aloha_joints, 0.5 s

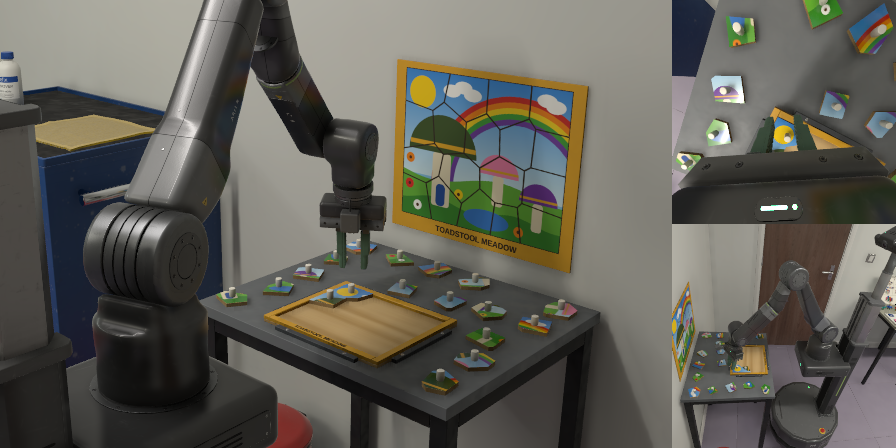R joints -17 46 88 3 38 -17, 579 104 858, 12 7 -99, 54 -84 0, 27. Torso joints 458. Base. Camera -597 -908 1454, 70 63 -32, 67 -74 1
[-0.305, 0.810, 1.541, 0.058, 0.656, -0.305, 0.25, 0.458, 0.000, 0.000, 0.000]

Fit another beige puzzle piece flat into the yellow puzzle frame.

[-0.293, 1.005, 1.121, -0.004, 0.873, 0.038, 0.25, 0.458, 0.000, 0.000, 0.000]
